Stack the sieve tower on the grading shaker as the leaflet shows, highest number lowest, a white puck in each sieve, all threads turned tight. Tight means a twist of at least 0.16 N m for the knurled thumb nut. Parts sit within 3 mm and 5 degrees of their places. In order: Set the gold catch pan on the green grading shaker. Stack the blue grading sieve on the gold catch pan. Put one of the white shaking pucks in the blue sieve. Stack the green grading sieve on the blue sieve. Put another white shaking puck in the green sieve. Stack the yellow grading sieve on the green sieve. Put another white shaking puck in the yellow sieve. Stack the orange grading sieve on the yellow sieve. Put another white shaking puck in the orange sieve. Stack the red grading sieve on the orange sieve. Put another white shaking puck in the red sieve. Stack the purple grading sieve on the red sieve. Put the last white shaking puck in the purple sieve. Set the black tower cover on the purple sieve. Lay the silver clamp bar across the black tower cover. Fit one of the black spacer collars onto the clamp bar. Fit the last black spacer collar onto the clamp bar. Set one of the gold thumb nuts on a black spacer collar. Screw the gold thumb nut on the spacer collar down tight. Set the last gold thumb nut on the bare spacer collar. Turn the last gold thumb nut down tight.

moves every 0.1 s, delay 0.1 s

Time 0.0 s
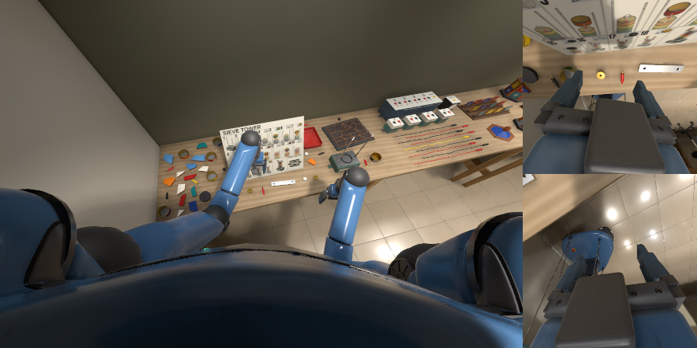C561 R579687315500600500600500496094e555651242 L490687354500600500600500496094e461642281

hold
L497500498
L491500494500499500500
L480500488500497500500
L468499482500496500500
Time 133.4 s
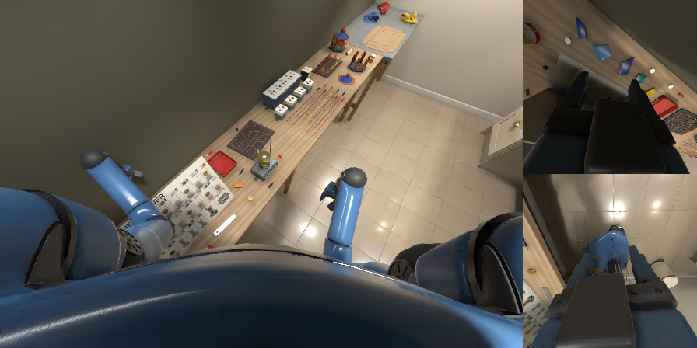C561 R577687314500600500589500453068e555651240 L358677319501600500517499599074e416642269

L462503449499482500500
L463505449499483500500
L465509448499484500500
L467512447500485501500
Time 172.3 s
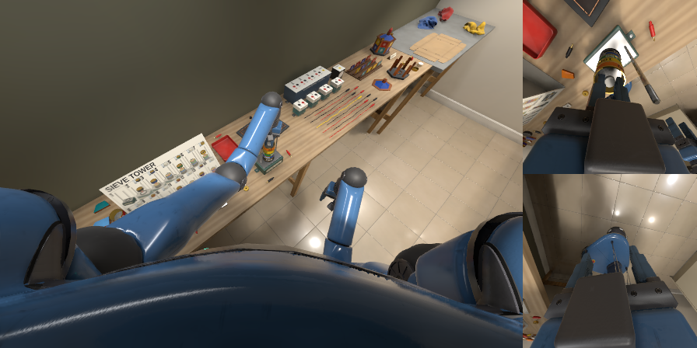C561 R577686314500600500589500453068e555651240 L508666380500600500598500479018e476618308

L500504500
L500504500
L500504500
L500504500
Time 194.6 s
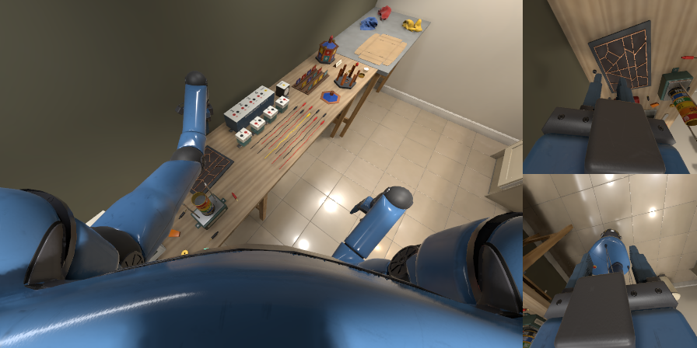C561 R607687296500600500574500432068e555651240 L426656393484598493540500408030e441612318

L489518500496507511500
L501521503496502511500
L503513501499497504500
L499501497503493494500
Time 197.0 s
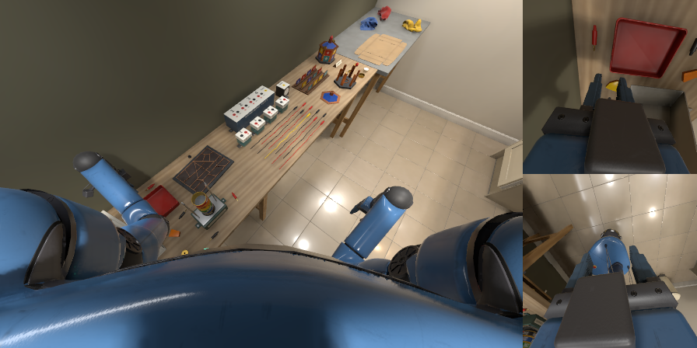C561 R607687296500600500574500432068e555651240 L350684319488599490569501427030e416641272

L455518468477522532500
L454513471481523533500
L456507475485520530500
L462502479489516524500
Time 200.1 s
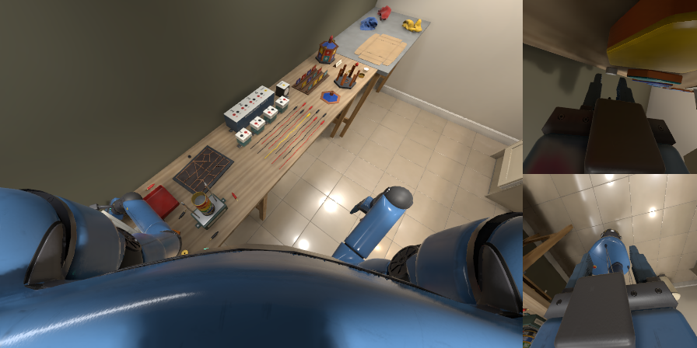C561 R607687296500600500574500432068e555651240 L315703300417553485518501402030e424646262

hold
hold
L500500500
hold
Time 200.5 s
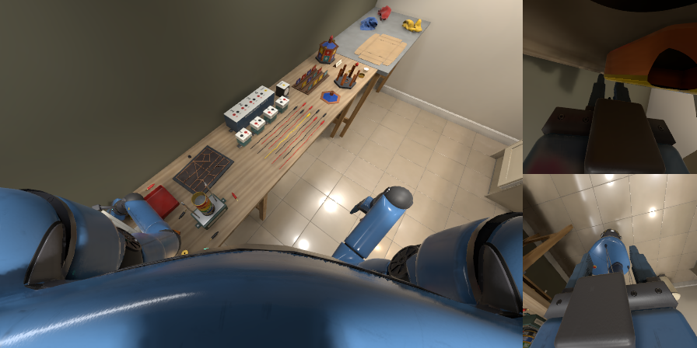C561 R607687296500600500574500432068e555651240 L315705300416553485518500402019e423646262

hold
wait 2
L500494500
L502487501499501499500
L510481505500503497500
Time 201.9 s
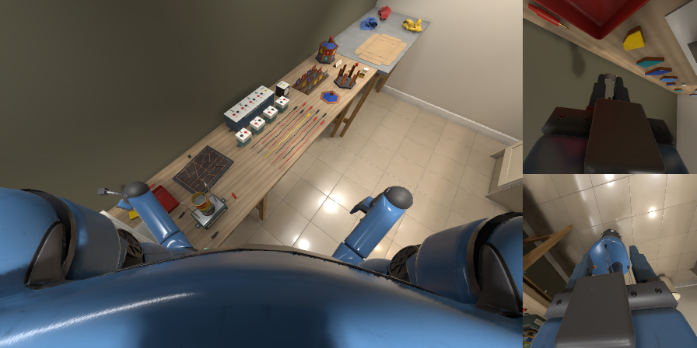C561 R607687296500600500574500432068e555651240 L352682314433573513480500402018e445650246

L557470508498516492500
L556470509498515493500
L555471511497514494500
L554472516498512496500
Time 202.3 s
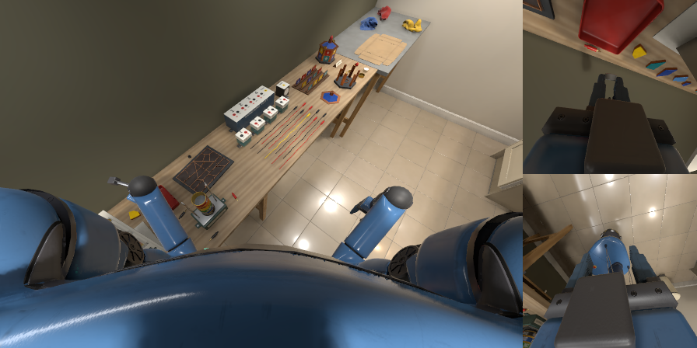C561 R607687296500600500574500432068e555651240 L377668318446580526457500410018e449650240

L553474521498509497500
L553477526498506497500
L553481530499504497500
L552486534499502498500
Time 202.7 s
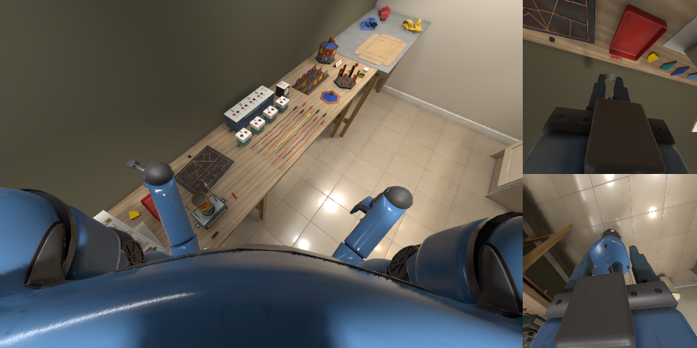C561 R607687296500600500574500432068e555651240 L401657328453583530446499416018e446651246

L552492536499501498500
L553498537499499497500
L553502537498498496500
L552505537497497496500
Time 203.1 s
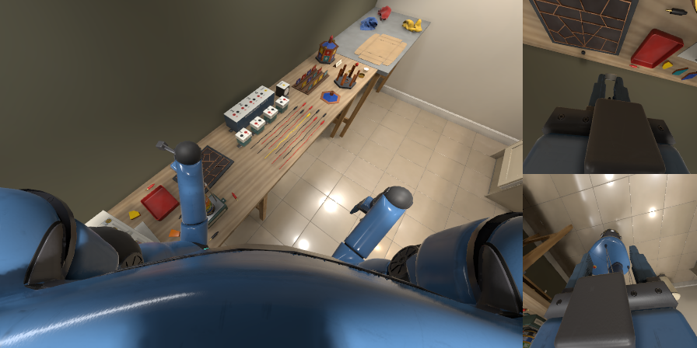C561 R607687296500600500574500432068e555651240 L421654341455585529445500416018e447649258

L551508537497497495500
L552511537497497493500
L551512537496497492500
L551513538495498490500
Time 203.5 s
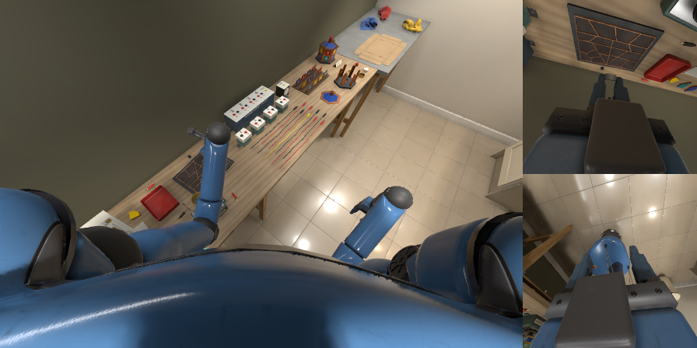C561 R607687296500600500574500432068e555651240 L447659359462590522449499414018e455643280

L551514539494498488500
L550514541493497485500
L548513541492497483500
L541511537492497483500
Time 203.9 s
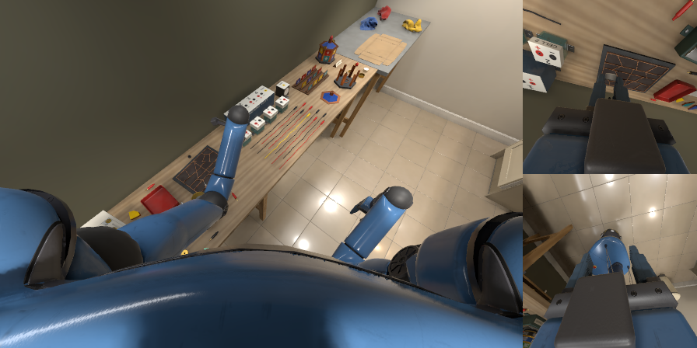C561 R607687296500600500574500432068e555651240 L469665377479597511452499413018e462630299

L533508531493498485500
L523505522495498489500
L514502514497498492500
L506501507
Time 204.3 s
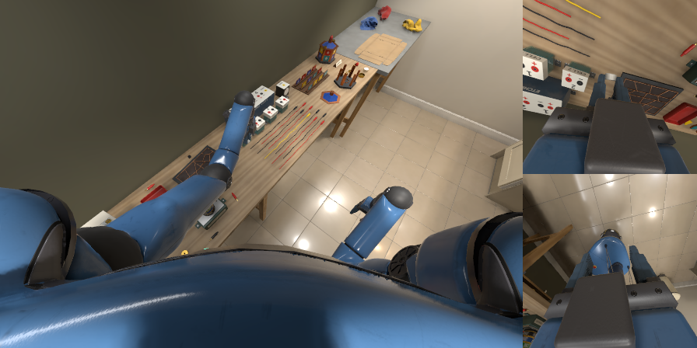C561 R607687296500600500574500432068e555650240 L482668388498600500454499411018e464618311

hold
L499499500500500500500
hold
B499501500
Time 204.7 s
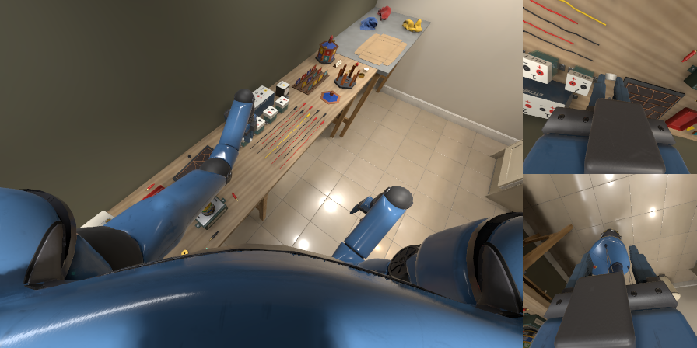C561 R607687296500600500574500432068e555651240 L483668389500600500454500411018e464618312

B495503503
B488507508
B479512514
B470518519
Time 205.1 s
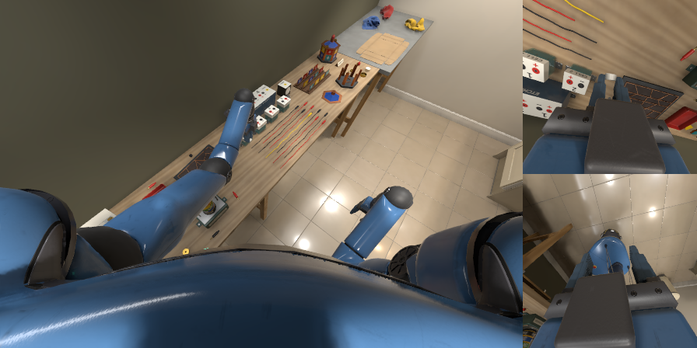C561 R606687296500600499574500432068e553650237 L482669389500600499454499411018e461617309

B463522523
B457525527
B453527530
B450529532
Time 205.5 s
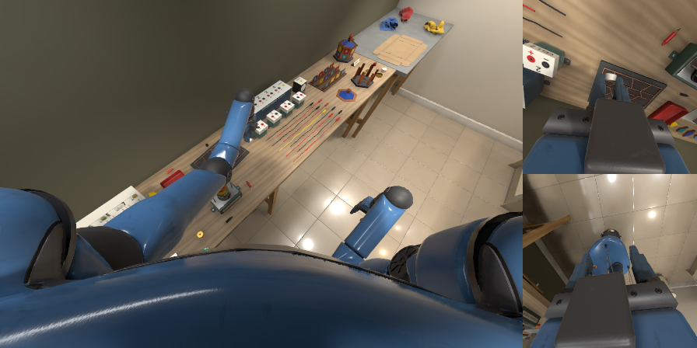C561 R607686296500600500574500432068e553651238 L483668389500600500454500411018e461618309

L501500500 B449529533
B448529533
B449529532
B452528531
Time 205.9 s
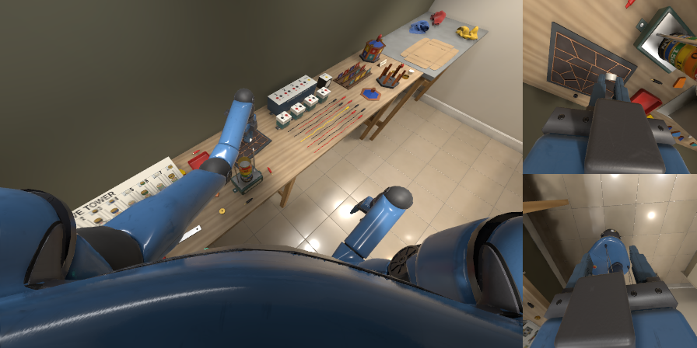C561 R607687296500600500574500432068e553650238 L483669389500600500454500411018e461617309

B457525528
B463521524
B470518520
B477514515
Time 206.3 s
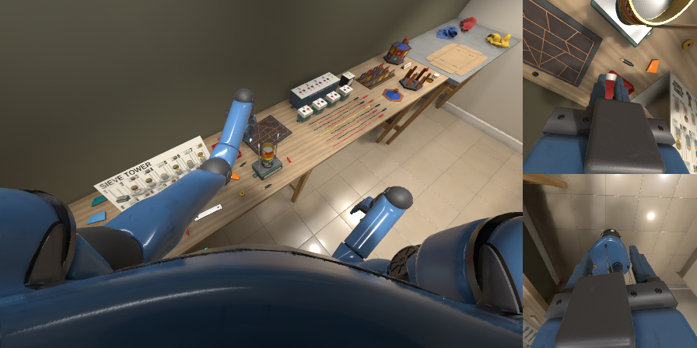C561 R607686297500600500574500432068e555651240 L483668390500600500454500411018e463618312

B486509510
B494503504
hold
hold
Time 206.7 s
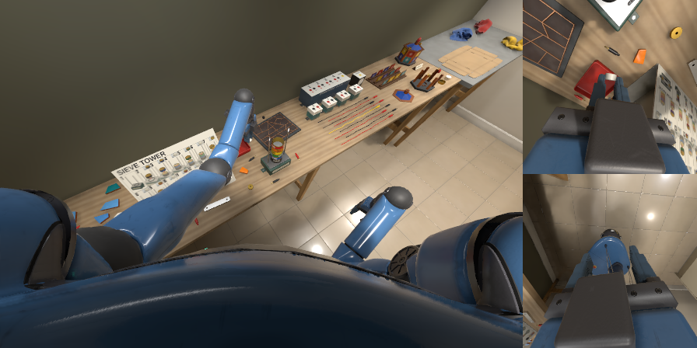C561 R607686297500600500574500432068e556651241 L483668390500600500454500411018e465618313

hold
hold
hold
L497501494502503502500 B500500500
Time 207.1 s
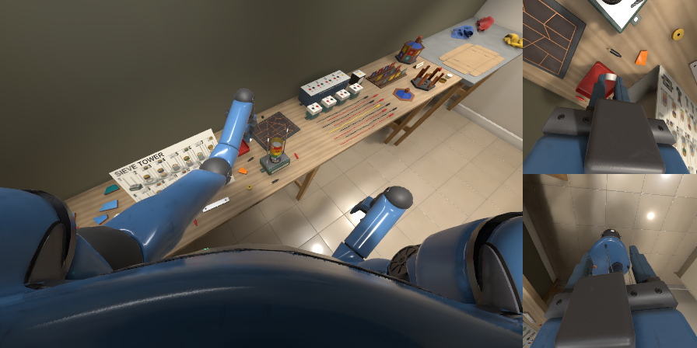C561 R607687296500600500574500432068e554650240 L483669389500600500454500411018e463617312

L496505490503507504500
L494512484505513507500
L492517476507519510500
L489523465511525513500
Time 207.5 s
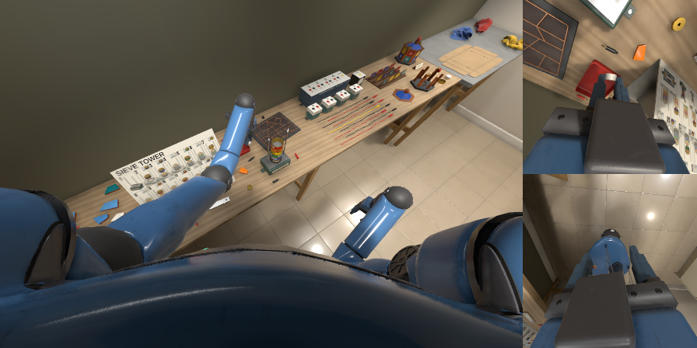C561 R607687296500600500574500432068e555651240 L481672384493600507441501419018e463628301

L491527459515529514500
L501531459520528516500
L514532463525524517500
L524532467529521515500
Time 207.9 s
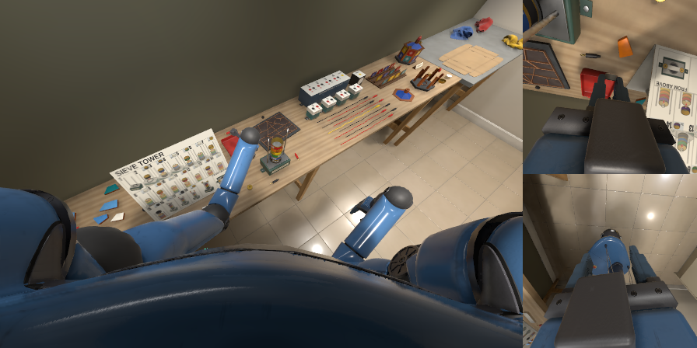C561 R607686296500600500574500432068e555651240 L480684367479590537414501449018e459646270

L529530470530520512500
L527527475527517509500
L523523480522514506500
L516520487515510503500
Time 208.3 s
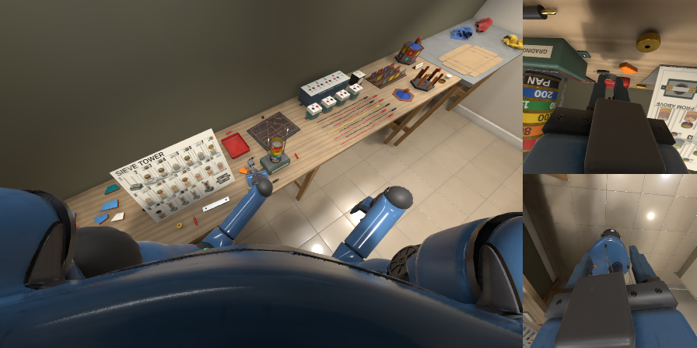C561 R607687296500600500574500432068e555651240 L491697355481562576403500475018e450650249

L509517493508505501500
L504513498
L501509500
L499505500
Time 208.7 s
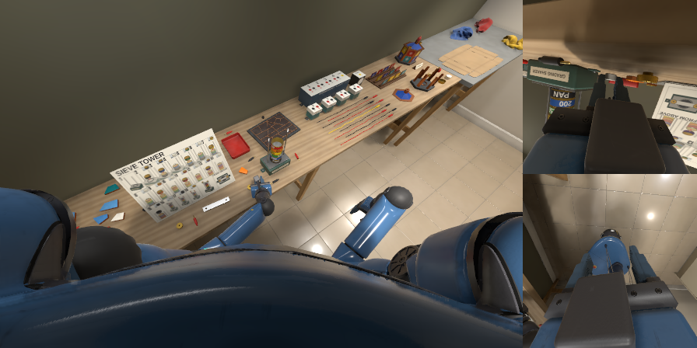C561 R607687296500600500574500432068e555651240 L495704352485553584402500482018e450650248

L499501500
hold
hold
L500500500500500500510
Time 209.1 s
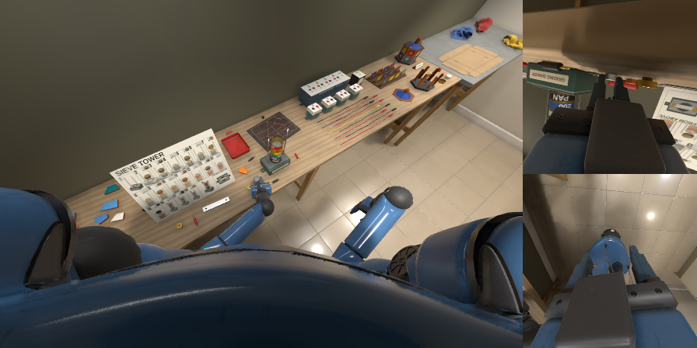C561 R607687296500600500574500432068e555651240 L495704352485553583402500482018e450650248

hold
hold
hold
hold
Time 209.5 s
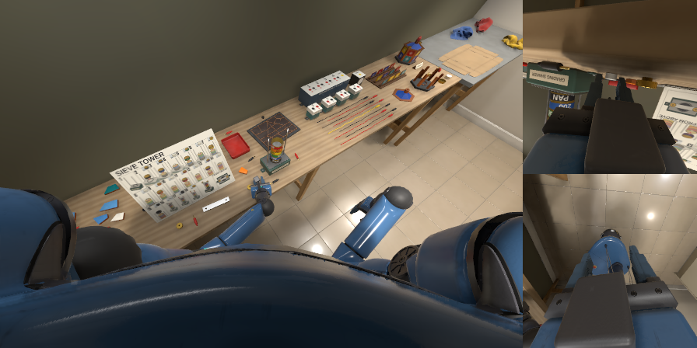C561 R607687296500600500574500432068e555651240 L495704352485553583402500482028e450650248

L499500501497500499500
L499500501492500499500
L500501501485500498500
L500502502479500496500
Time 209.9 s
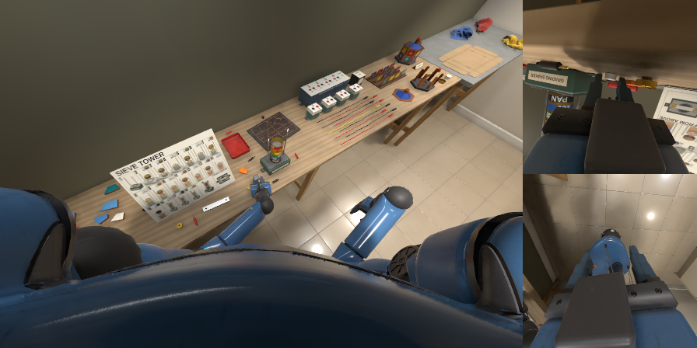C561 R607687296500600500574500432068e555651240 L495705352486560578402500482028e451650249

L500502501475500495500
L501502500473501495500
L501503498473501496500
L501502497475500496500
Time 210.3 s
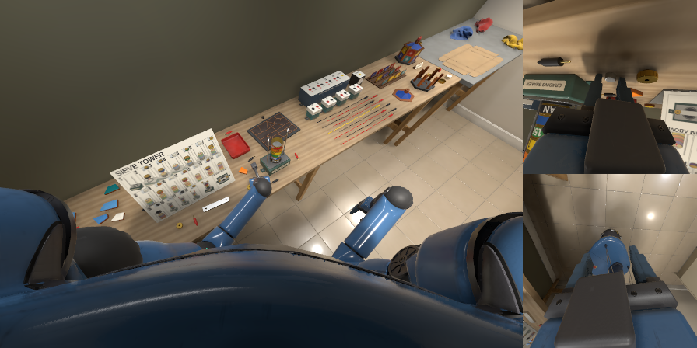C561 R607687296500600500574500432068e555651240 L495706353491583555402501482028e454649255

L501501495481500497500
L501501494487500498500
L501501495489500498500
L500500498487500498500
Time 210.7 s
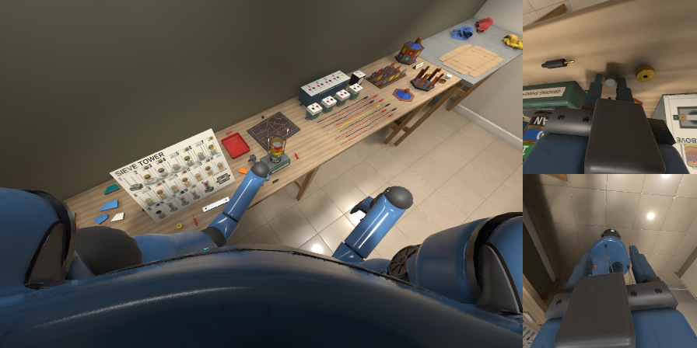C561 R607687296500600500574500432068e555650240 L495707350496596526401500483028e459647266

L500500500486500498500
L499500501487500498500
L500500501489500498500
L500500501491499498471
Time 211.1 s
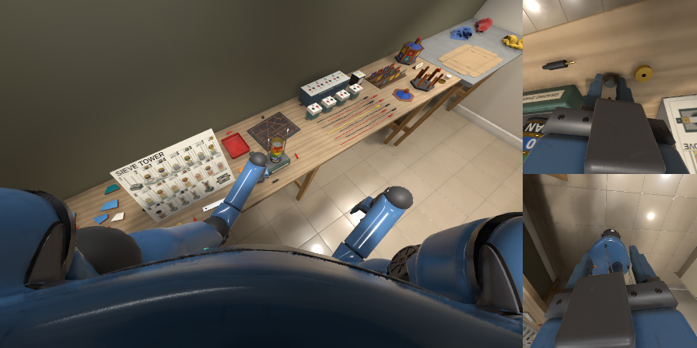C561 R607687296500600500574500432068e555651240 L495707351499600507401500483028e461644276

hold
L500499500499500500500
hold
hold
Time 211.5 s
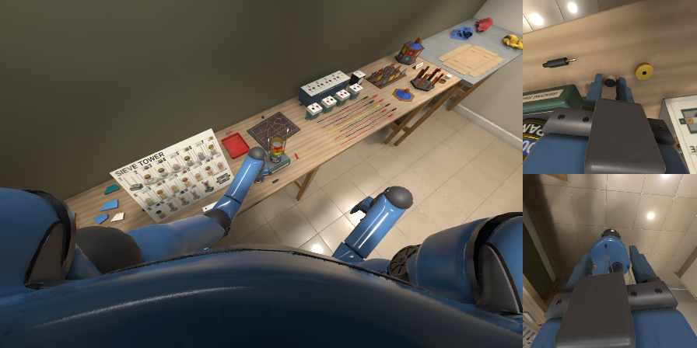C561 R607687296500600500574500432068e555651240 L495707351500600500402500482028e462643278

hold
hold
hold
hold
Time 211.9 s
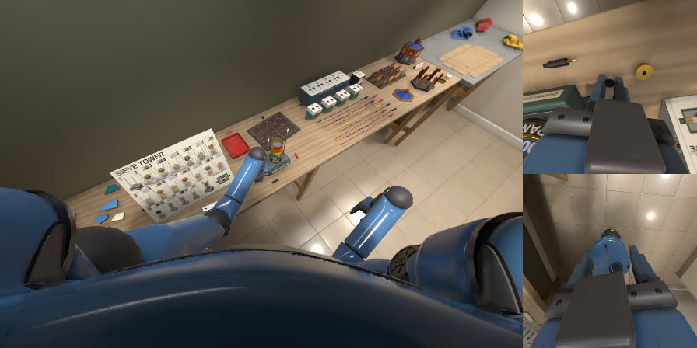C561 R607687296500600500574500432068e555651240 L495707351500600501402500482018e462643278

hold
L499493499
L501486499500499500500
L508479500500492500500
L516472501499483500500
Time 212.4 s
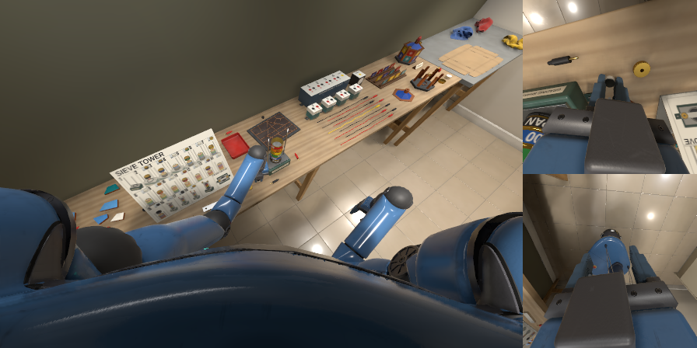C561 R607687296500600500574500432068e555651240 L497701351500600501403500477018e463643278

L526464503499473500500
L533458504500465500500
L536455506500461500500
L537454508499459500500
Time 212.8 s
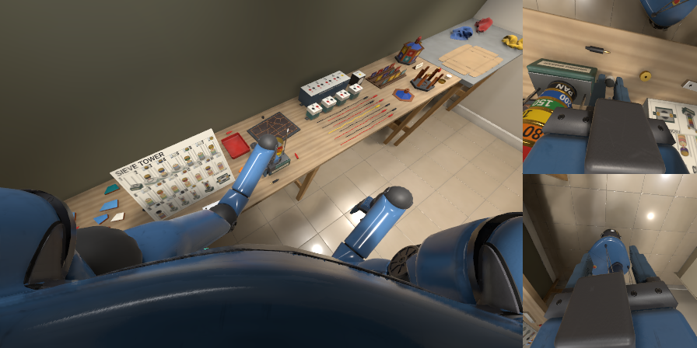C561 R607687296500600500574500432068e555651240 L510683353500600501425500434018e470638284

L536454512499460500500
L533456516500462500500
L528463516500467500500
L522472513500474499500
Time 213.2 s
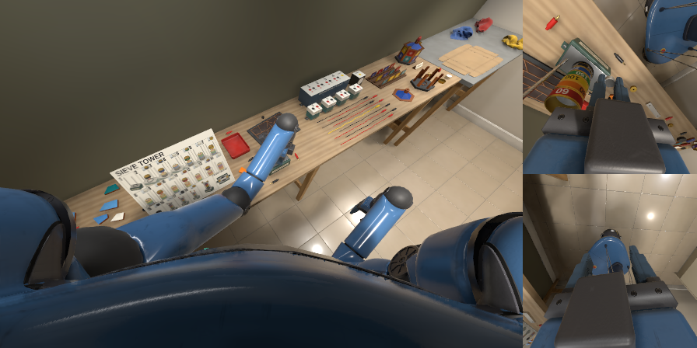C561 R607687296500600500574500432068e555651240 L524665359499600500472500404018e481627295

L515481509500482499500
L508489505500489500500
L503494502500495500500
L501497501
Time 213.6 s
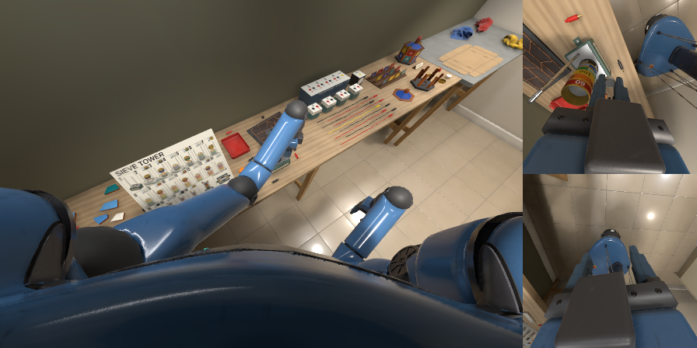C561 R607687296500600500574500432068e555651240 L529659362500600500491500400018e485622299

hold
hold
L497497503
L493492508
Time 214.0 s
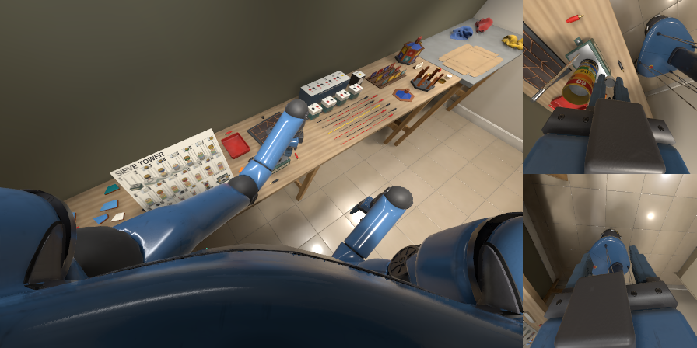C561 R607687296500600500574500432068e555651240 L528658362500600500491500400018e485621299

L487487516
L481486523
L479489528500499500500
L481495529
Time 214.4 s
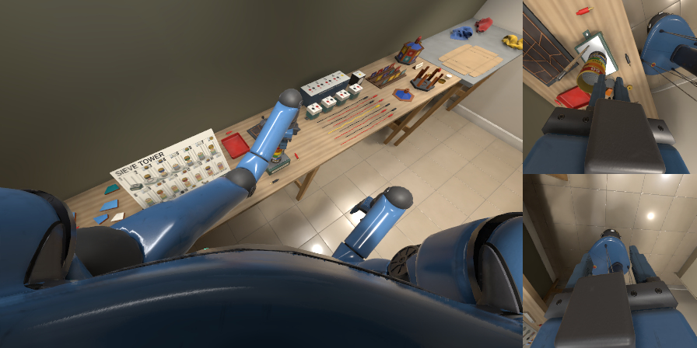C561 R607687296500600500574500432068e555651240 L521653372500600499492499400018e482617306

L489503522
L496508514
L499509506501501500500
L500507502
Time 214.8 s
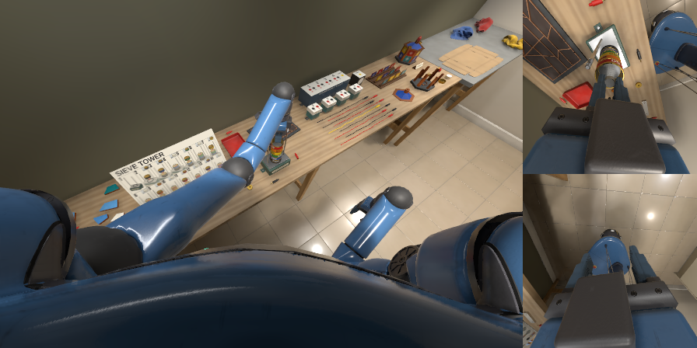C561 R607687296500600500574500432068e555651240 L518656379500600500491500400018e481613309

L500506500
L500504499
L500504499
hold
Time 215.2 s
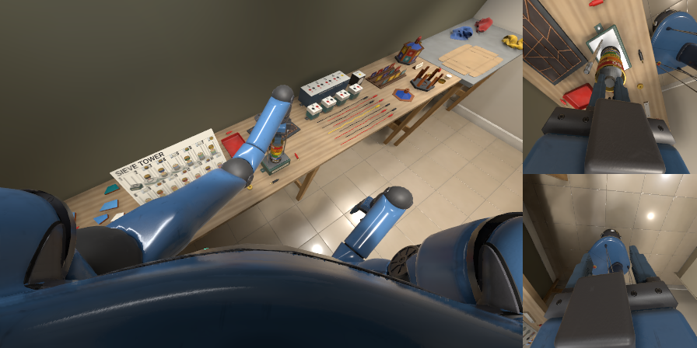C561 R607687296500600500574500432068e555651240 L518658379500600500491500400018e481613309

L500501500
hold
hold
hold
L500500500
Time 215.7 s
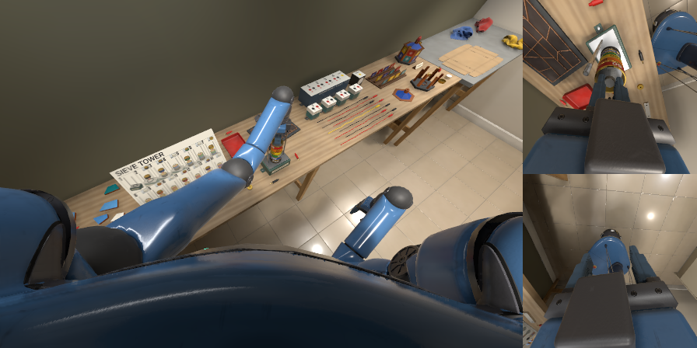C561 R607687296500600500574500432068e555651240 L518659379500600500491500400018e481613309

L500501499
L500502499
L500503499
L500504499
L500505500
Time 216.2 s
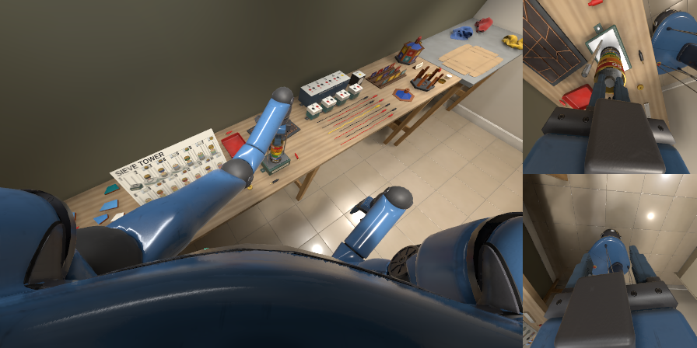C561 R607687296500600500574500432068e555651240 L518660378500600500491500400018e481614309

L500505500
L500505500
L500505499
L500504499
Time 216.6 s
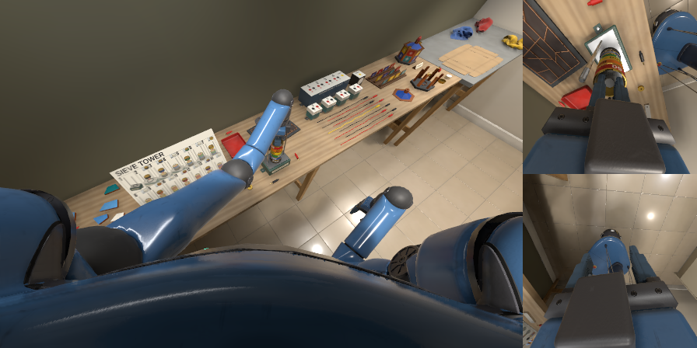C561 R607687296500600500574500432068e555651240 L518662378500600500491500400018e481614308

L500504500
L500505500
L499504500
hold
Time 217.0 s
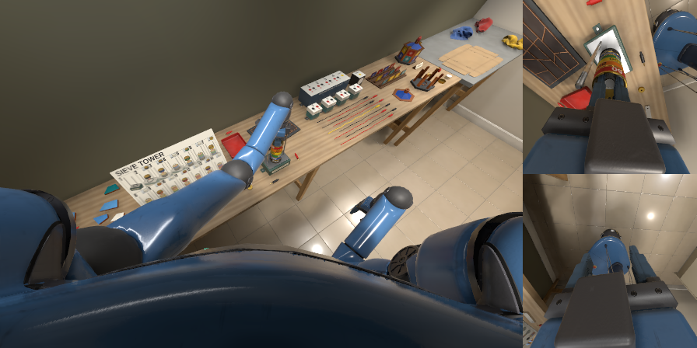C561 R607687296500600500574500432068e555651240 L518664378500600500491500400018e481614308

hold
hold
L500499500500500500510
L500499500500500500503
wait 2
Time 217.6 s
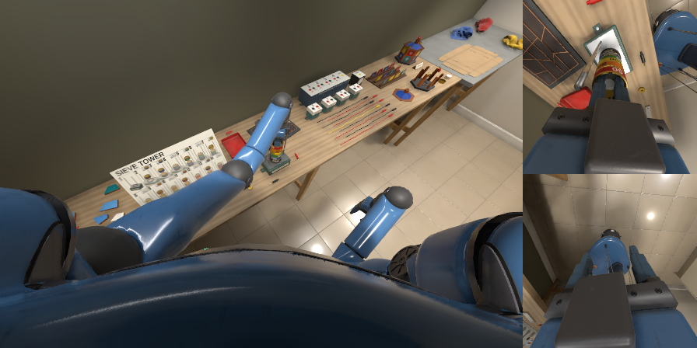C561 R607687296500600500574500432068e555651240 L518664378500600500491500400023e481614308

hold
L500500499
hold
hold
hold
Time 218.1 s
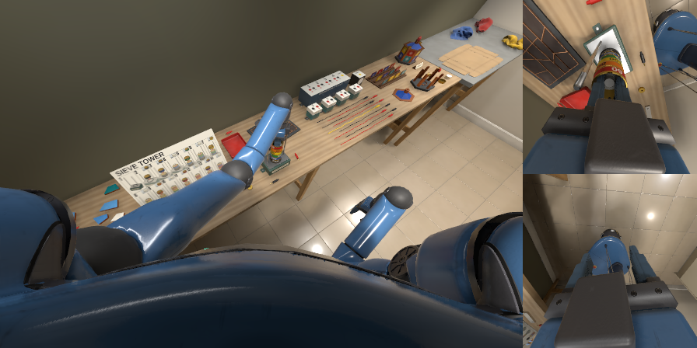C561 R607687296500600500574500432068e555651240 L518664378500600500491500400021e481615308

L500494500
L500488500
L500486500
L500488500
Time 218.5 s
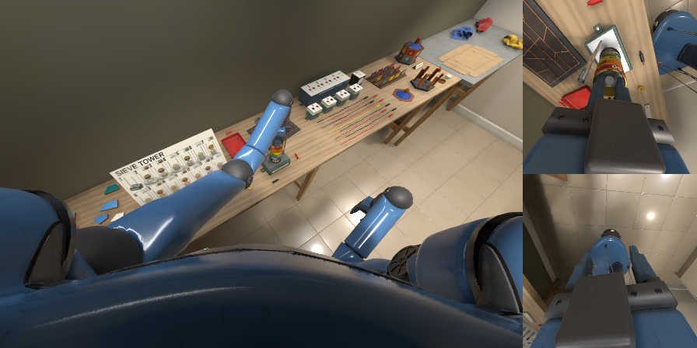C561 R607687296500600500574500432068e555651240 L518661378500600500491500400021e481614308

L500492500
hold
L500499500
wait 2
L500493501500499500500
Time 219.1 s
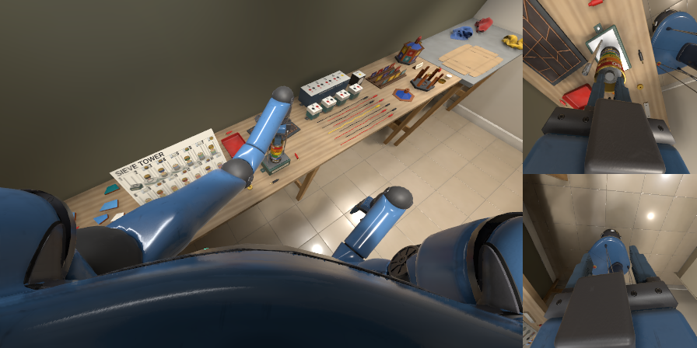C561 R607687296500600500574500432068e555651240 L518659378500600500491500400021e481614309

L499485503500496500500
L495479512500485500500
L492477522500474500500
L488481528500465500500
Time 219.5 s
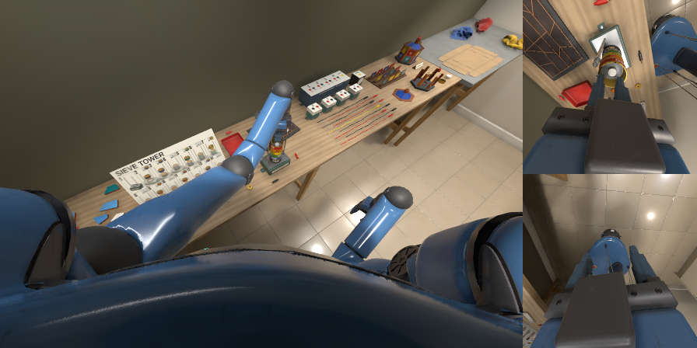C561 R607687296500600500574500432068e555651240 L517652382500600500507500400021e481607314

L485489530500459500540
L482497528500457500540
L480502522500456500540
L475510511500457500540
